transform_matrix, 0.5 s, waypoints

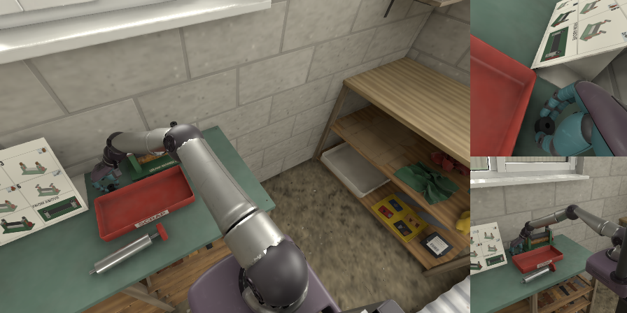R 669 334 19, 0 0 -100, 15 99 0, 22, tips 16 28 124, 23 64 125, 7 67 125, -10 42 56, -22 42 50. Base. Camera 11 119 803, 55 -30 -78, -47 -88 0
matrix: -0.989 0.145 0.000 0.669 0.145 0.989 0.001 0.334 0.000 0.001 -1.000 0.019; gripper: 0.022; thumb: 0.016 0.028 0.124; index: 0.023 0.064 0.125; middle: 0.007 0.067 0.125; ring: -0.010 0.042 0.056; little: -0.022 0.042 0.050
base: 0.000 0.000 0.000

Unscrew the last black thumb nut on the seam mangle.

matrix: -0.988 0.153 0.001 0.669 0.153 0.988 0.002 0.334 -0.001 0.002 -1.000 0.062; gripper: 0.038; thumb: 0.016 0.020 0.124; index: 0.023 0.073 0.125; middle: 0.007 0.073 0.125; ring: -0.010 0.041 0.062; little: -0.022 0.041 0.056
